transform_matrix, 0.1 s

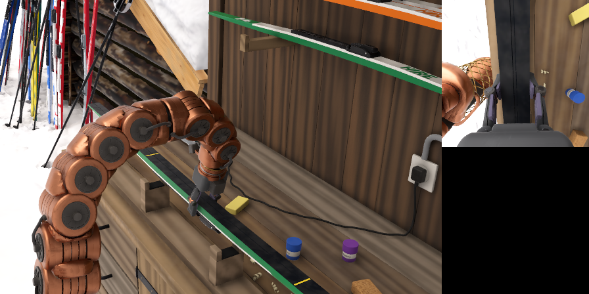R 451 -184 167, 23 23 -94, 71 -71 0, 43. Camera -773 -494 903, 89 19 -41, 22 -97 3
matrix: 0.669 0.706 0.233 0.451 0.667 -0.708 0.232 -0.184 0.329 0.000 -0.944 0.167; gripper: 0.043

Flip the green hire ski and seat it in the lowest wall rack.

matrix: 0.668 0.707 0.232 0.451 0.667 -0.707 0.234 -0.185 0.330 -0.001 -0.944 0.189; gripper: 0.034
